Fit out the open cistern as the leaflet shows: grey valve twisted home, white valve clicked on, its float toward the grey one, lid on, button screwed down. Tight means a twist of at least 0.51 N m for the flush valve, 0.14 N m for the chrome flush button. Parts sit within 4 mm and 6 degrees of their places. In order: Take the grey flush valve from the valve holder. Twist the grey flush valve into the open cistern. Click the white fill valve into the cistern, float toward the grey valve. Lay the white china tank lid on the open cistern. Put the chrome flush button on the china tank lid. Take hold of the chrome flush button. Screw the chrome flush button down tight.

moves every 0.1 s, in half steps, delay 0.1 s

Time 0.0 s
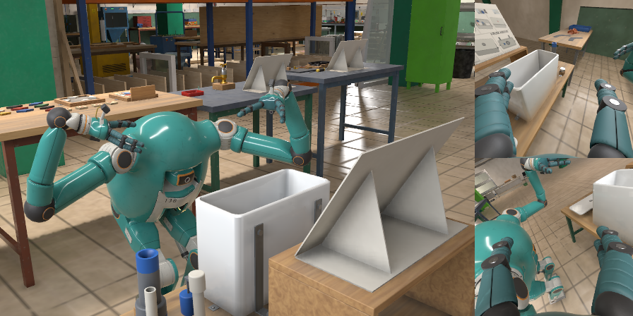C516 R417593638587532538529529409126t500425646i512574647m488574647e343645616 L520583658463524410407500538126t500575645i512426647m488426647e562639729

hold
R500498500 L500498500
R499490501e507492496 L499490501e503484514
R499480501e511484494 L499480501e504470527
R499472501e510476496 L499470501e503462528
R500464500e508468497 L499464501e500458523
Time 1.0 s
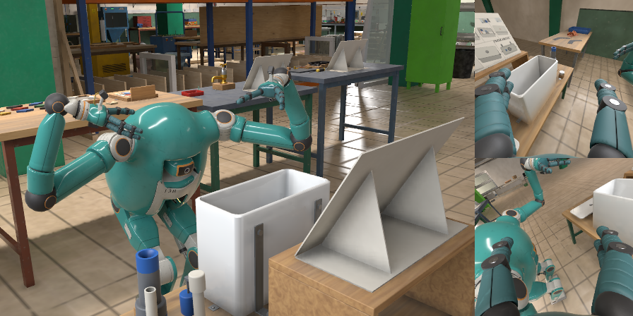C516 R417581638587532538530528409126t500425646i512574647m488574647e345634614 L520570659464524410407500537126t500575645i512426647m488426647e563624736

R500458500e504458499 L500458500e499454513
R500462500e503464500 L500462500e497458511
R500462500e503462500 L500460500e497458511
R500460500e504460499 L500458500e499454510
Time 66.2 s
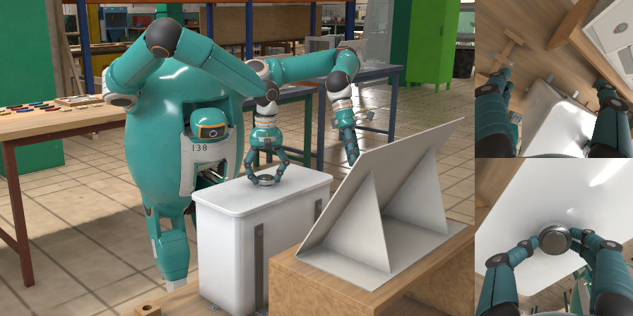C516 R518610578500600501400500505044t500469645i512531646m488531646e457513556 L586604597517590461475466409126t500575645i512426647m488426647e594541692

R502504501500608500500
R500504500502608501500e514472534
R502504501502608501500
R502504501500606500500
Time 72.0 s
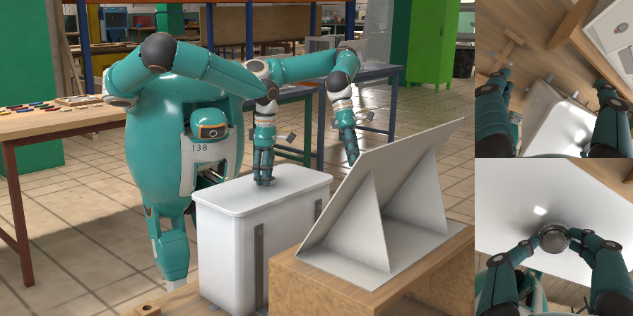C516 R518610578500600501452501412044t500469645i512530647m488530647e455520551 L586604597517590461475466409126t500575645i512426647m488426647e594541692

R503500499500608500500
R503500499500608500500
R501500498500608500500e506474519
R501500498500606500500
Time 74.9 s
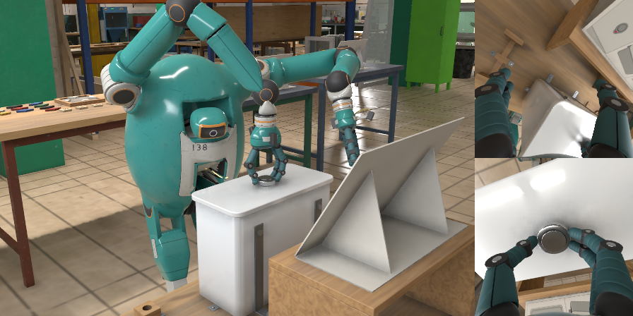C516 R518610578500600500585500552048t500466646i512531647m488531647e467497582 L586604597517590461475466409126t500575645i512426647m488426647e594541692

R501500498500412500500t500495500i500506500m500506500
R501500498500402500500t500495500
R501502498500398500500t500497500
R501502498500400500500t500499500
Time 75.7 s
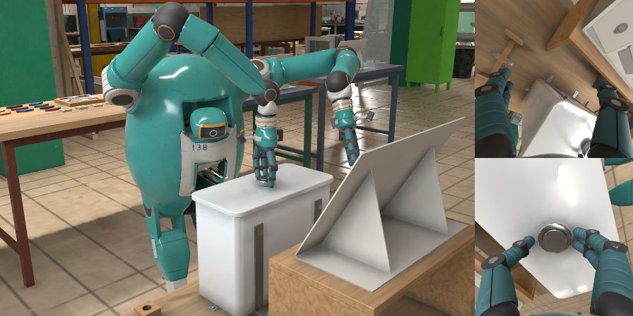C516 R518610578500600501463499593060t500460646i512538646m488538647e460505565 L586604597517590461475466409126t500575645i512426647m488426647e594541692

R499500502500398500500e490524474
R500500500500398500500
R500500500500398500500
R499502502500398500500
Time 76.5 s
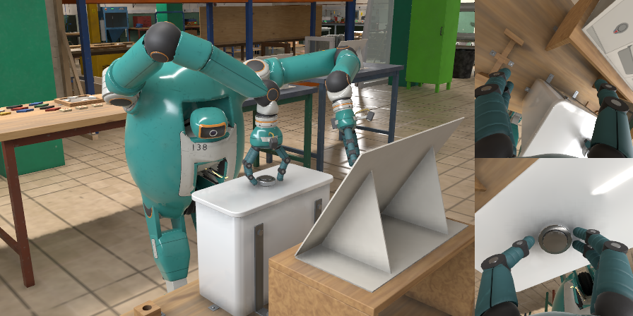C516 R519610578500600501407501464060t500460646i512538646m488538647e456516554 L586604597517590461475466409126t500575645i512426647m488426647e594541692

R498502499500398500500
R500502500500398500500e497518489
R499500502500398500500
R497498501498400499500
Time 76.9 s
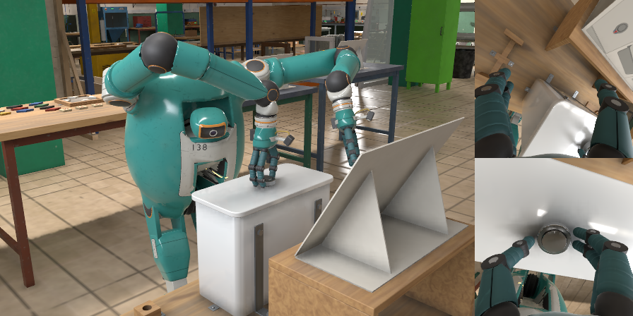C516 R518610578500600501458501409060t500460646i512538646m488538647e455521550 L586604597517590461475466409126t500575645i512426647m488426647e594541692

R498500499500418500500
R499502497500442500500
R500500500500468500500
hold
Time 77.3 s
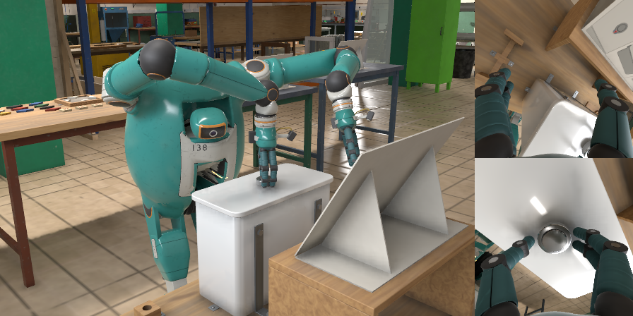C516 R518610578500600501518501402060t500460646i512538646m488538647e454525548 L586603597517590461475466409126t500575645i512426647m488426647e594541692

hold
hold
Rt500508500i500492500m500491500
R500500500500502500500t500512500i500488500m500488500
R500500500500504500500t500512500i500488500m500488500
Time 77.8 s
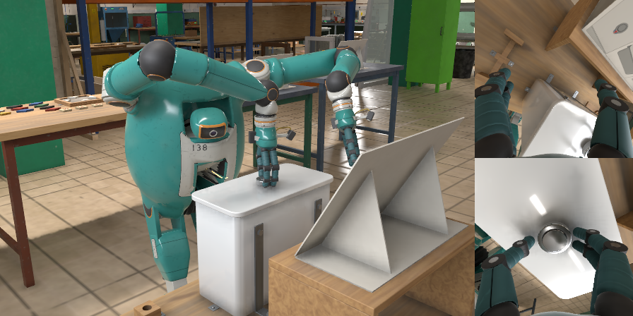C516 R518610578500600501523501403057t500462646i512536647m488536647e454525548 L586604597517590461475466409126t500575645i512426647m488426647e594541692

R500500500500508500500t500509500i500496500m500499500
R500502500500530500500t500507498i500495499m500494498e504490508
R502502501500556500500t500515495i500489497m500488496
R502502501500582500500t500520493i500484495m500483495
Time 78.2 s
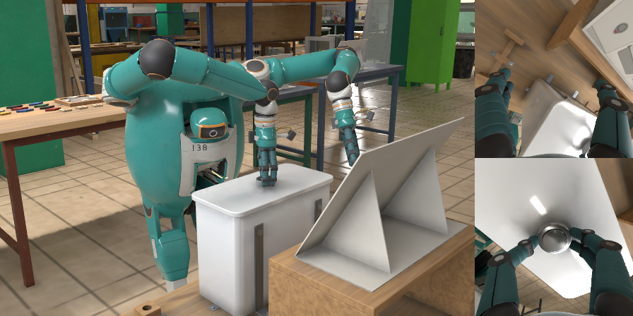C516 R518610578500600501512501401046t500469646i512531647m488531647e454524549 L586604597517590461475466409126t500575645i512426647m488426647e594541692

R502502501500600500500m500484496
R503500499500604500500i500485496e506476514
R503500499500608500500
R503500499500606500500
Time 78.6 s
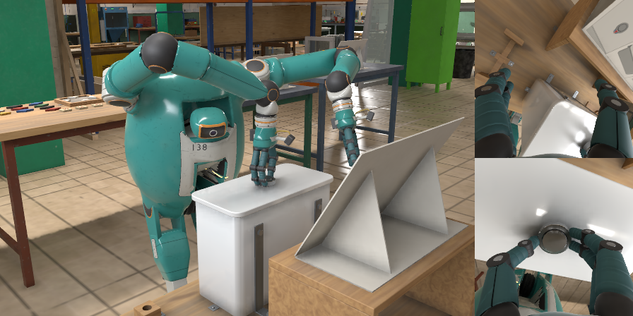C516 R518610578500600501445501416044t500469645i512530646m488530646e455520551 L586604597517590461475466409126t500575645i512426647m488426647e594541692

R503500499500608500500
R503500499500606500500e508472520
R501500498500608500500
R501500498500608500500
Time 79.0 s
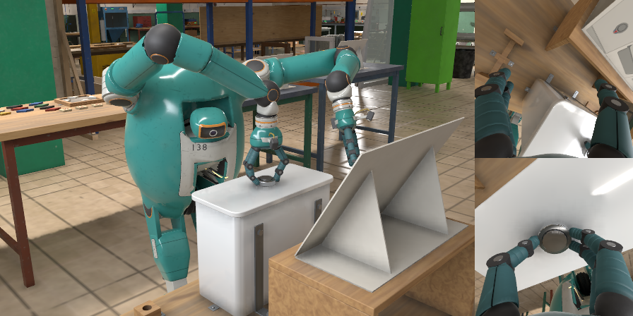C516 R518611578500600501402500481044t500469645i512530646m488530646e457515555 L586604597517590461475466409126t500575645i512426647m488426647e594541692

R501500498500606500500
R501500498500606500500e509468530
R501500498500608500500
R500500500498608499500
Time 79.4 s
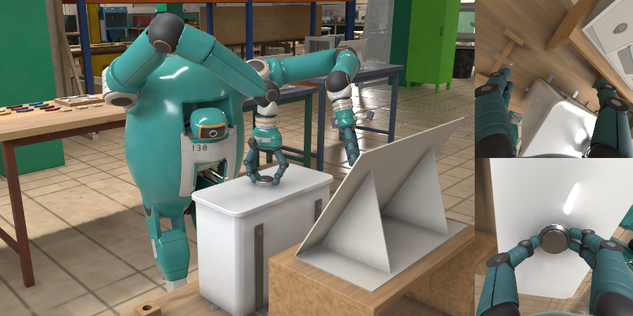C516 R518611578500600501419499558044t500469645i512530646m488530646e459509560 L586603597517590461475466409126t500575645i512426647m488426647e594541692

R500500500500608500500
R500500500500608500500
R500500500500606500500
R499500502500606500500
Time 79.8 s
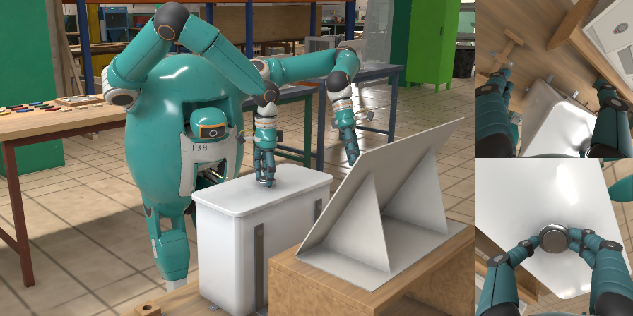C516 R518611578500600501488499599044t500469645i512531646m488530646e462503567 L586604597517590461475466409126t500575645i512426647m488426647e594541692

R499500502500606500500
R499500502500606500500
R501500503500604500500
R501500503502582501500
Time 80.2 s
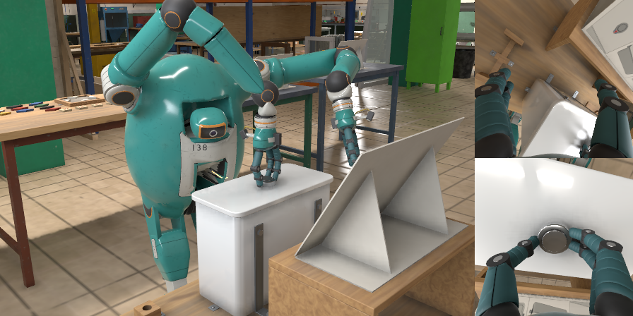C516 R518611577500600500563500577044t500469645i512530646m488530646e465499577 L586604597517590461475466409126t500575645i512426647m488426647e594541692

R501498503502560501500
R501498503500532500500
hold
hold
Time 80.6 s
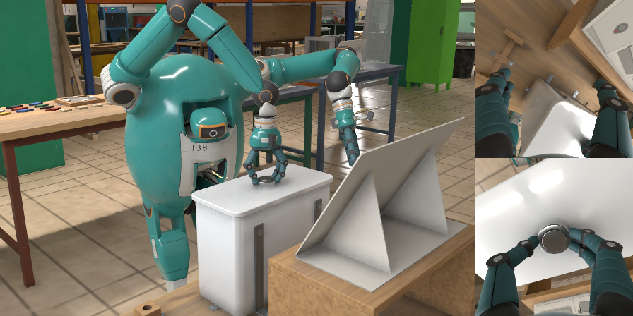C516 R518611577500600501592500540044t500469645i512530646m488530646e467497582 L586604597517590461475466409126t500575645i512426647m488426647e594541692

Rt500515496i500489498m500488498
R501500503500496500500t500505499i500496499m500496499
R501498503500490500500t500499500i500501500m500501500
R501498503500482500500t500498500i500502500m500502500
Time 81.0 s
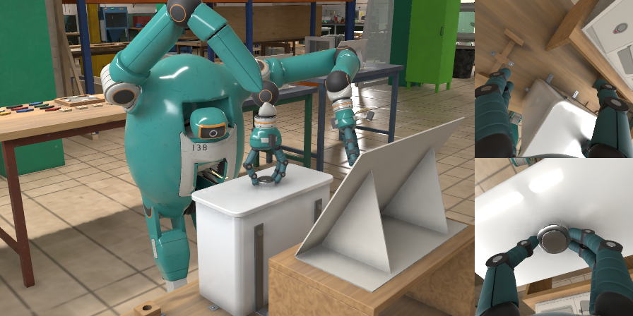C516 R518611578500600500591500541046t500468645i512530646m488530647e467497583 L586603597517590461475466409126t500575645i512426647m488426647e594541692

R500500500500458500500t500498500i500504500m500504500
R501500498500432500500t500497500i500505500m500505500
R501500498500412500500t500495500i500506500m500506500
R499502497500400500500t500496500
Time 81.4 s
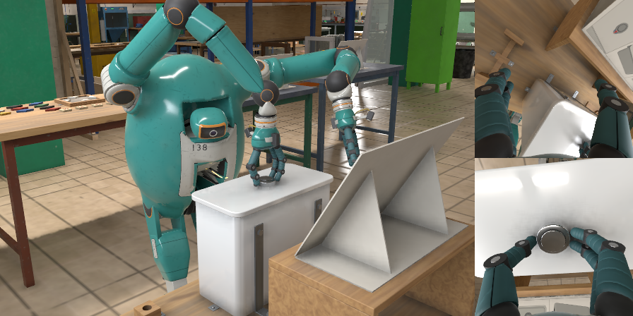C516 R518611578500600500569500573054t500464646i512534646m488534647e466498579 L586604597517590461475466409126t500575645i512426647m488426647e594541692

R501502498500396500500
R500500500500398500500
R500500500500396500500
R501500498498394499500
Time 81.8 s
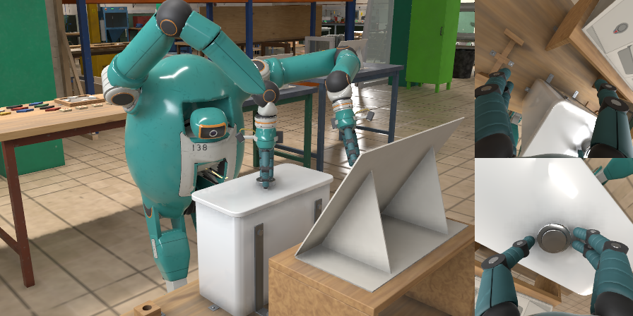C516 R518611578500600501488499599060t500461646i512538646m488537647e461504567 L586604597517590461475466409126t500575645i512426647m488426647e594541692

R503500499498396499500
R502500501500396500500
R499500502500396500500
R500500500500398500500
